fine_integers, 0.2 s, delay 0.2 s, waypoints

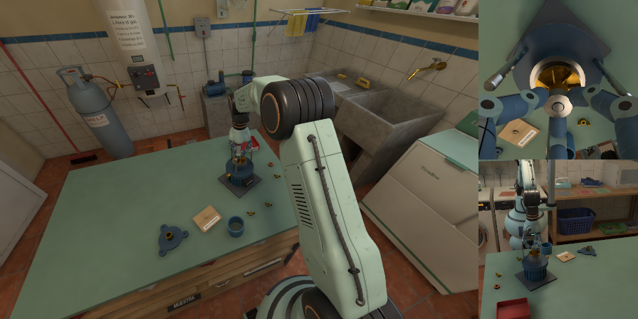R 596 -26 1017, 0 0 -100, -84 -55 0, 21, tips 0 -19 146, 16 10 146, -16 9 147. Base. Camera 44 182 1573, 66 -25 -71, -35 -94 0
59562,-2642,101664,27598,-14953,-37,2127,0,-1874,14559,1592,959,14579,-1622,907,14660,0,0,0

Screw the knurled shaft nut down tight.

59627,-2606,102082,29071,-11833,-22,3097,0,-2436,14591,2088,1257,14613,-2145,1213,14707,-35,4,1
